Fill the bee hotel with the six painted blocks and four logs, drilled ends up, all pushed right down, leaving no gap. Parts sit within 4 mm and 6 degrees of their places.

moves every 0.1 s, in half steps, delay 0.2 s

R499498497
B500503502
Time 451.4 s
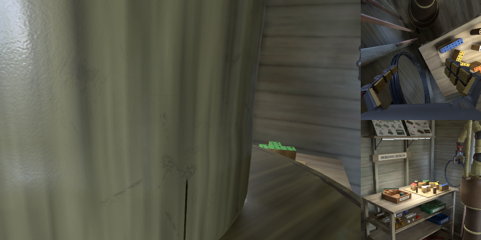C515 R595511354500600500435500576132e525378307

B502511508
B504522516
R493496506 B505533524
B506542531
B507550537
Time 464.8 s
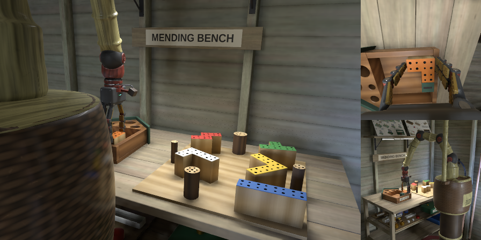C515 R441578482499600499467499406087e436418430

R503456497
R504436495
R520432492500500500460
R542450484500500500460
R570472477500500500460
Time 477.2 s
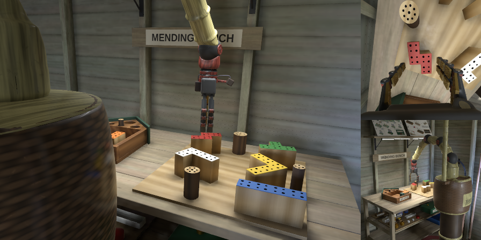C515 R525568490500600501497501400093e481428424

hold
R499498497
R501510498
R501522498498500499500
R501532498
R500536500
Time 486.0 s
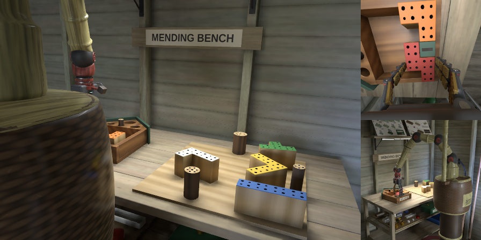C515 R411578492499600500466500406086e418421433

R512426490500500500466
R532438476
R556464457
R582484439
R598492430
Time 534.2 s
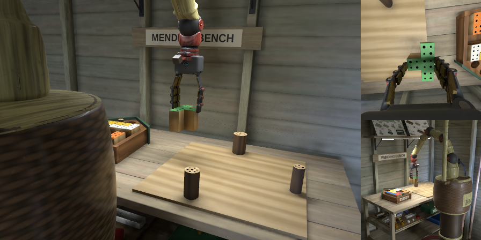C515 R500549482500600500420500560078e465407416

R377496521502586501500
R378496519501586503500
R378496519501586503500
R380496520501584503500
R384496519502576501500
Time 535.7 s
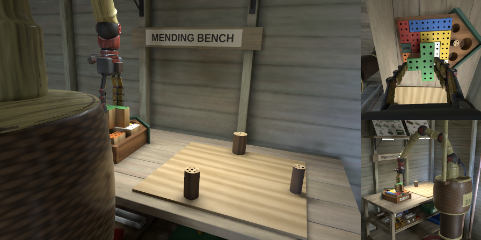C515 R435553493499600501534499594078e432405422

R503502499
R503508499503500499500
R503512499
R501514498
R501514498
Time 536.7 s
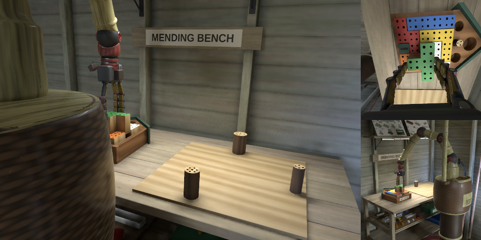C515 R436562494501600502534498594078e432411426

R500532496
R500536496
R500530496
R500518496
R500506496
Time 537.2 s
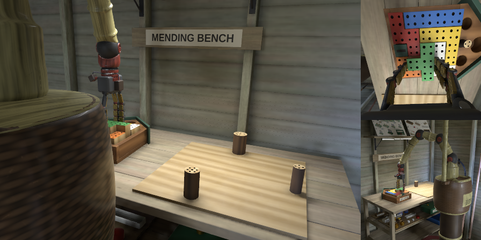C515 R436571494501600502534498594078e432417430

hold
hold
R500498496499500502510
R500498496499500502507
hold
hold
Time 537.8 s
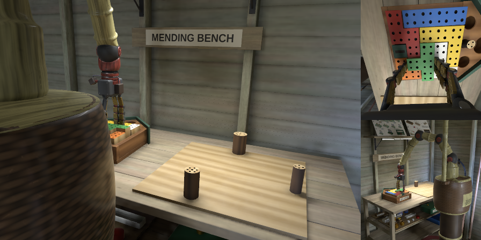C515 R436573494500600502534498594078e432418431

R500494496
hold
hold
R503488499
R501480496
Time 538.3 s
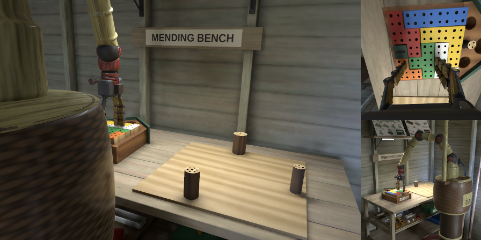C515 R435573494500600502534498594085e432418431

R501478496
R500482496
R501486498
R501492498
hold
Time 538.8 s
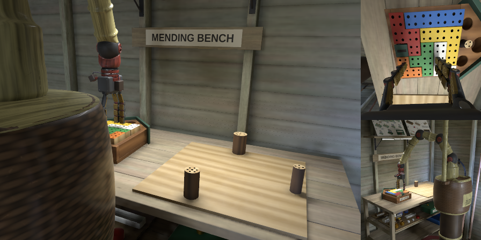C515 R435569494500600502534498594085e432415430

R501498496500500500463
hold
hold
hold
hold
R501496498
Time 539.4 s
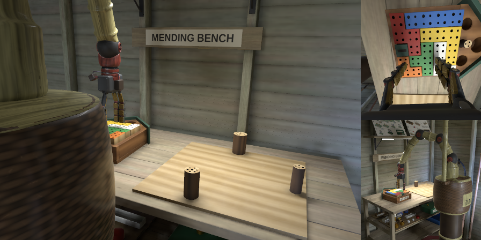C515 R436569494500600502534498594080e432415430

hold
hold
hold
hold
hold
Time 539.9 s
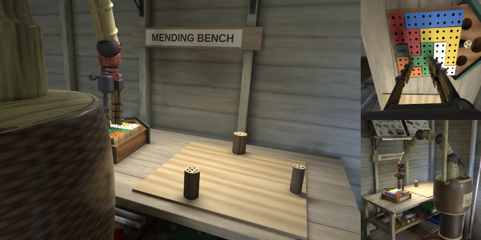C515 R435569494500600502534498594048e432416430

R501504496
R501512496
R501518496
R501516498
hold
R499498497
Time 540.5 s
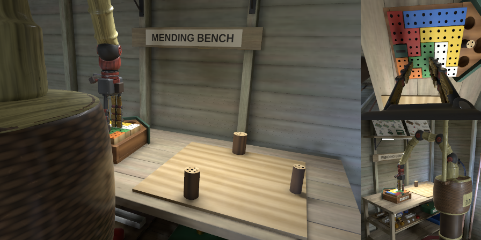C515 R436573494500600501534499594048e432418431

hold
hold
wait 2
R503498497
R505498498
hold
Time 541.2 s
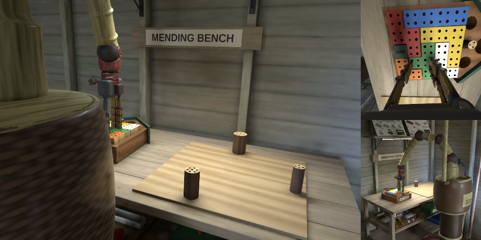C515 R435573494500600502534499594048e432418431

hold
R503498497
hold
R501492496
R501478496
R505462491503500499508
R515448482
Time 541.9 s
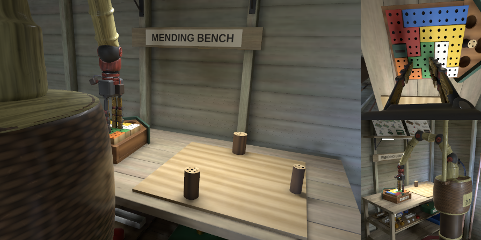C515 R436573494500600501534499594048e433417431

R532450460500500500500
R553468438
R571488417
R581496408
R584496405498500499500
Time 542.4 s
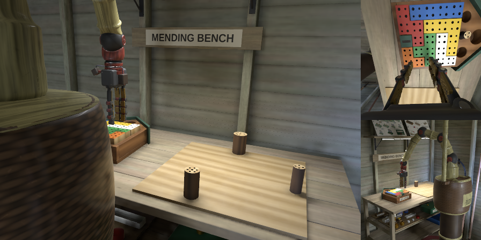C515 R444563484500600503534498594052e439407421

R583498403
R583498403
R583498401498498499500
R583496401
R585496401
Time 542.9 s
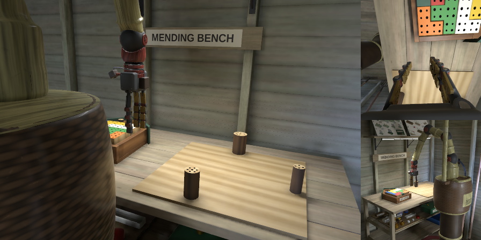C515 R467563459500600502534498594056e452401409

R585498403
R585500403496500499500
R585500403
R585502403
R579506408
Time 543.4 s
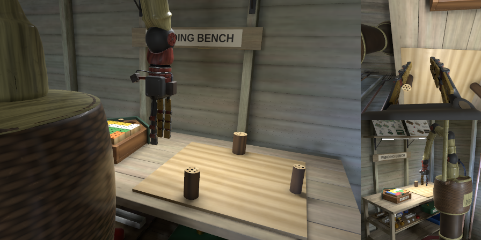C515 R490563433499600502534499594056e467399396

R568510420
R553510438
R534506459
R518502479
hold
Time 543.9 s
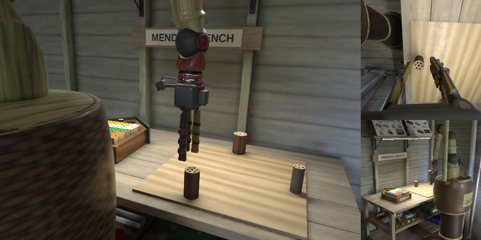C515 R508566413499600501534499594056e478400386

hold
R498498499
hold
hold
hold
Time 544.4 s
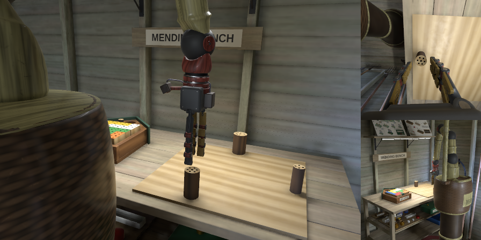C515 R510566411500600501534499594056e479400386

R496496499
R496496500
hold
hold
hold
R498512499
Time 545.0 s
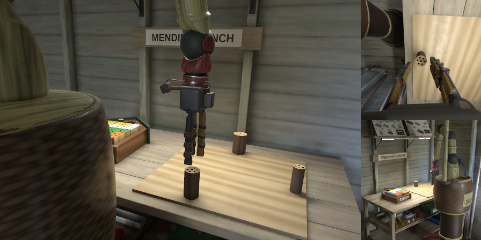C515 R510566411500600501534499594056e479400386

R498526499501500498500
R498536499
R500538500
R498536499
R497528497
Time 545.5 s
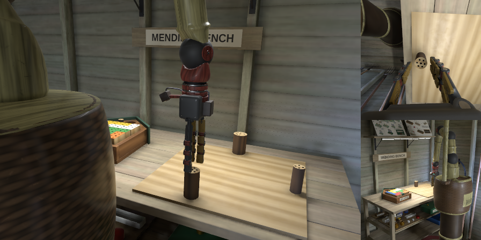C515 R510574412501600501534499594056e482406389

R499512497
hold
hold
R496496499500502500476
hold
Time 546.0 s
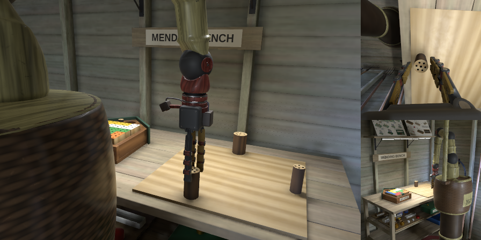C515 R510578411501600501534499594056e484409391

hold
hold
hold
hold
hold
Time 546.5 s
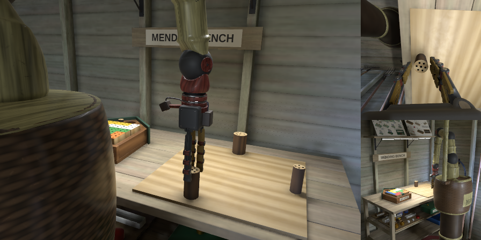C515 R510578411501600501534499594050e484409391

hold
hold
hold
hold
R498498499500500500490
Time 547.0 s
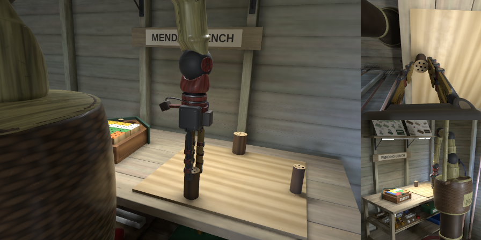C515 R510578411501600501534499594040e484409391

hold
hold
hold
hold
hold
hold
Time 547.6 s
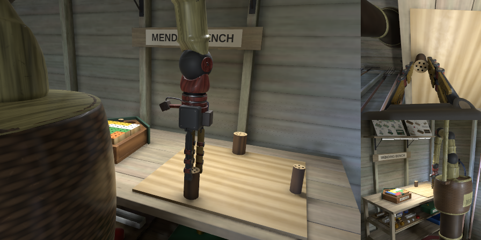C515 R510578411501600500534499594040e484409391

R498482499
R498464499
R498432499
R498408499
R497394501500498500500
R492400510500496500500
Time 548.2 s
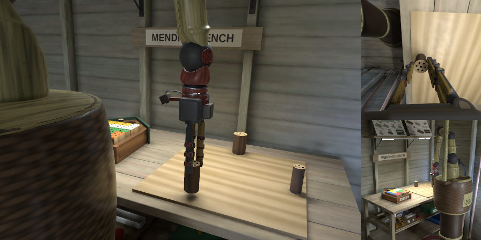C515 R510568412501600501534499594040e478399386

R482426532500488500500
R472456560497478501500
R459480587497470501500
R450494607499464502500
R443498613501460503500
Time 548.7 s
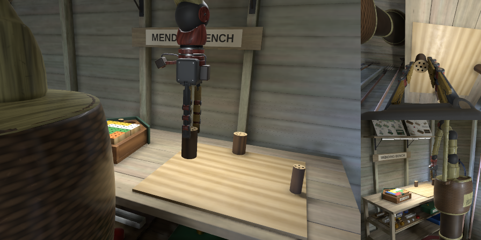C515 R505549420502600500523500597040e466390385

R439496614504458501500
R440496612504458501500
R441498613501458503500
R443498615501458503500
R444500616503458503500
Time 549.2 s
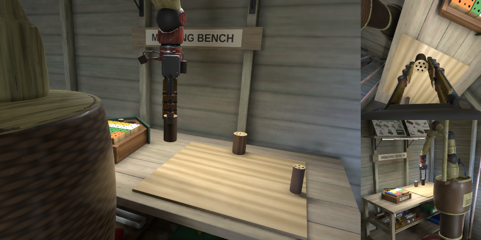C515 R490549451501600500486500599040e459395401

R444498616504458501500
R443498613502458501500
R443498615502458501500
R443498613501458503500
R445498614502458501500
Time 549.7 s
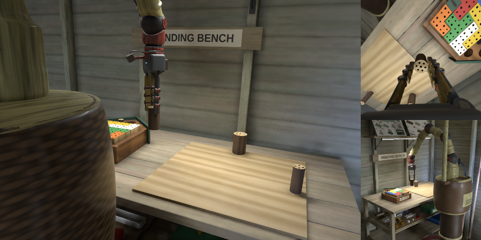C515 R474549483501600499449501586040e451403418

R447498615504458501500
R446498612504462501500
R447498608502468501500
R455500594502480501500
R463504576
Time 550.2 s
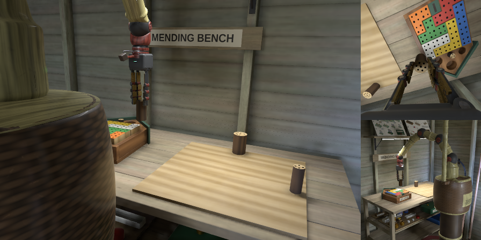C515 R458550514500600499421501562040e443417434

R479512546
R492516516
R500510500
hold
R501496496
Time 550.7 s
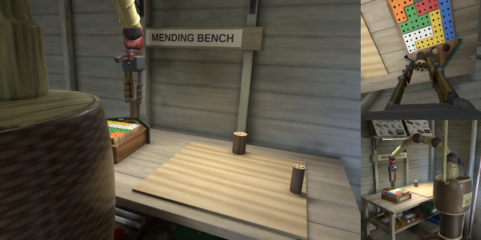C515 R451553528500600499418500557040e440425440

hold
hold
hold
hold
R504496495
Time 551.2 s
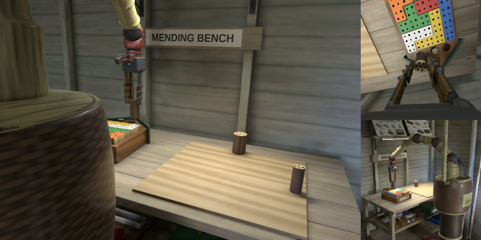C515 R451553528500600500418500557040e440426441

hold
hold
hold
R501502498
R501512498502498501500
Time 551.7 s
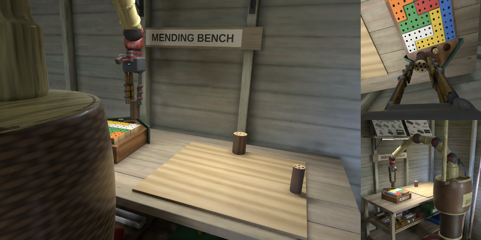C515 R451553528500600500418500557040e440426440

R501526498
R501534496
R501530496
R501522498
R501518496
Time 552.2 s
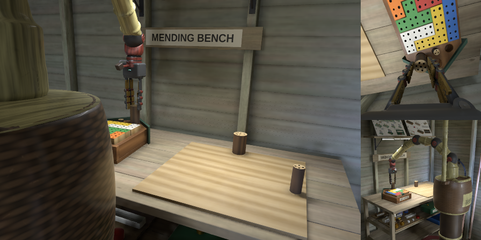C515 R451561528500600500417499556040e441430442

R501520496
R501526498
R501536496
R501542496
R501538496
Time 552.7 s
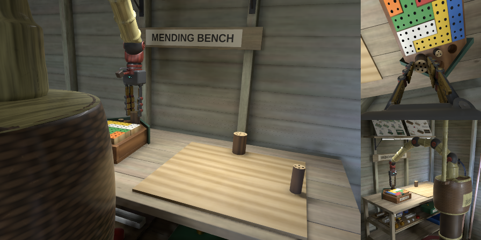C515 R452569528500600500417499556040e441436445

R500528496
R500514496
R500504496
R501500496
hold
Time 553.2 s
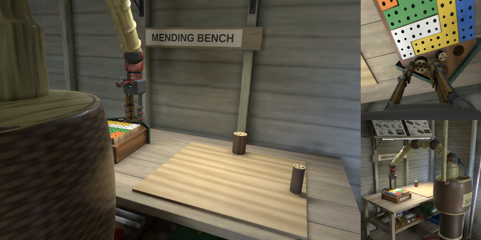C515 R451576529500600501417499556040e441440446

hold
R501498496500500500510
hold
hold
hold
hold
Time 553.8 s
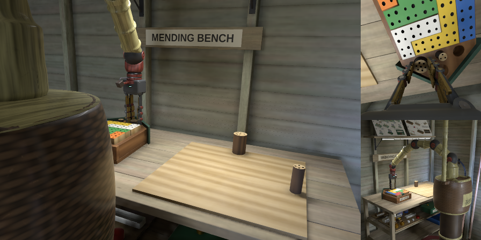C515 R451576528500600500417499556041e441441446

hold
R501488496
R501476498
R503458497
R508438495
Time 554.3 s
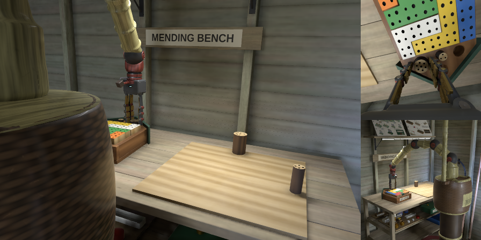C515 R452575529500600501417499556050e441439446

R526436488500502500516
R552454481
R581478470500500500500
R604490466
R614498461
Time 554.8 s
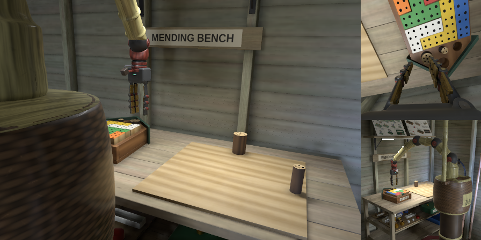C515 R462563525500600501418499557050e446430441

R617496460
R615494459
R615494459
R615496459
R617498460
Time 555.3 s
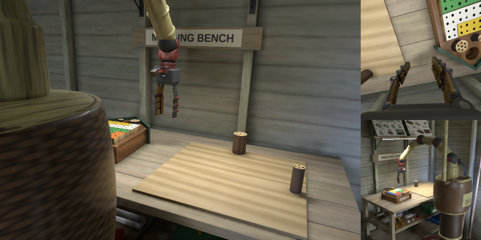C515 R493563515499600501418499557066e463430436

R617498460
R617498460
R616496462
R615498459
R615500459
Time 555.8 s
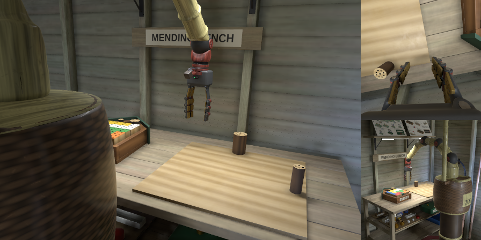C515 R525563506499600501418499557066e480434431

R614502461
R605506464
R588508469
R565508475
R540504485
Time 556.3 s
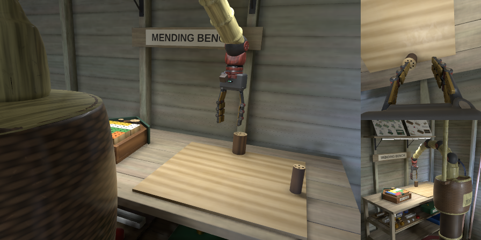C515 R555565497499600501418499557066e495444425

R518500492
hold
R499494497
hold
R496496499500500500500
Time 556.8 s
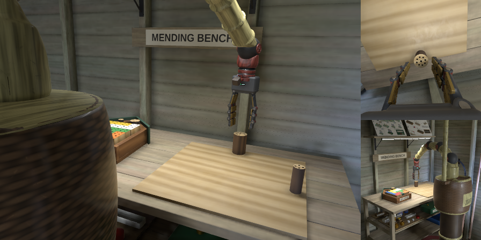C515 R561566495500600501418499557066e499447424

R496502499
R498512499
R498522499
R498532499501500498500
R496530499
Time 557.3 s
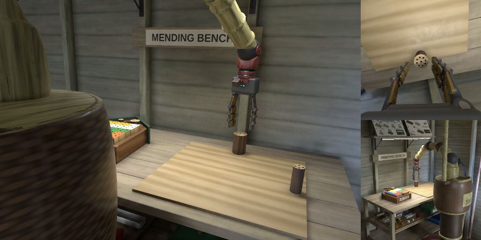C515 R561569495500600501418499557066e499450425

R496524499
R496512499
R497504497
hold
hold
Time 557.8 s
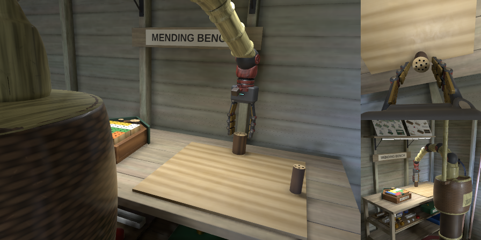C515 R561576495500600501418500557066e500454425

R496494499500500500476
hold
R496496499
hold
hold
hold
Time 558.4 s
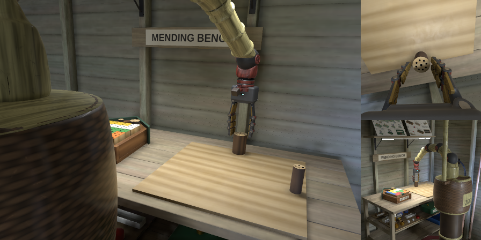C515 R561576495500600501418500557055e500454425

hold
hold
hold
hold
hold
